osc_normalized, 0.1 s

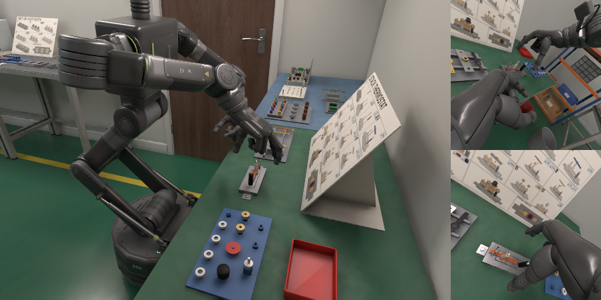R 513 -289 90, 0 0 -100, 99 -11 0, 96, tips 15 -12 123, 23 103 125, 7 106 125, -10 41 66, -21 39 59. L 368 -153 70, -42 -88 -21, -90 43 0, 19, tips 15 -23 125, 15 -71 125, 6 -44 74, -10 -40 66, -21 -39 60. Base. Camera 628 -962 491, -25 83 -50, 95 30 1

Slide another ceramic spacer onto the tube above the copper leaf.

[-0.001, -0.016, 0.003, 0.000, 0.000, 0.000, -0.68, 0.000, 0.031, 0.000, 0.000, -0.032, 0.000, 0.000, -0.037, 0.000, 0.000, 0.000, 0.000, 0.000, 0.000, 0.000, 0.000, 0.000, 0.000, 0.000, 0.000, 0.000, 0.59, 0.000, 0.000, 0.000, 0.000, 0.000, 0.000, 0.000, 0.000, 0.000, 0.000, 0.000, 0.000, 0.000, 0.000, 0.000, 0.000, 0.000, 0.000]
